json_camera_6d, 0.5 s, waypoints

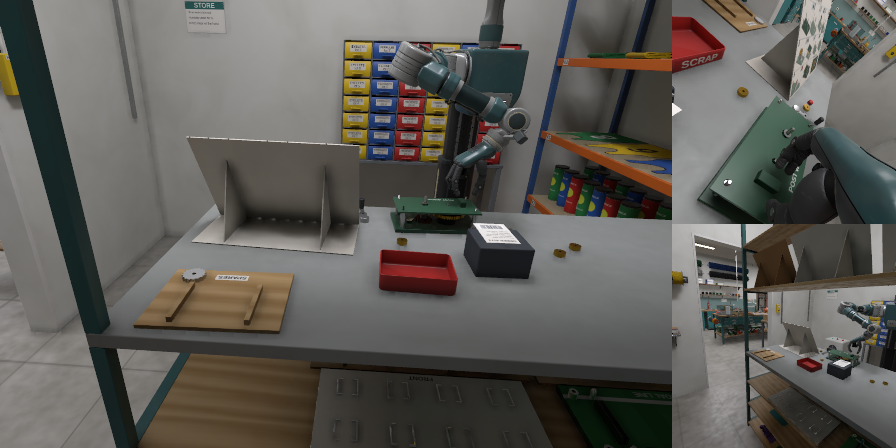R 370 -95 1132, -3 92 38, -100 -3 -1, 36, tips 15 22 124, 24 72 126, 6 73 125, -10 40 66, -22 39 59. Base. Camera 455, 2 -92 -39
{"arm": {"position": [0.370, -0.095, 1.132], "rotation": [-0.003, 0.382, -0.924, -1.000, -0.026, -0.008], "gripper": 0.036, "thumb": [0.015, 0.022, 0.124], "index": [0.024, 0.072, 0.126], "middle": [0.006, 0.073, 0.125], "ring": [-0.010, 0.040, 0.066], "little": [-0.022, 0.039, 0.059]}, "base": [0.000, 0.000, 0.000]}

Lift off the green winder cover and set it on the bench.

{"arm": {"position": [0.364, -0.084, 1.133], "rotation": [-0.003, 0.384, -0.923, -1.000, -0.026, -0.008], "gripper": 0.036, "thumb": [0.015, 0.022, 0.124], "index": [0.024, 0.072, 0.126], "middle": [0.006, 0.073, 0.125], "ring": [-0.010, 0.040, 0.066], "little": [-0.021, 0.039, 0.060]}, "base": [0.000, 0.000, 0.000]}
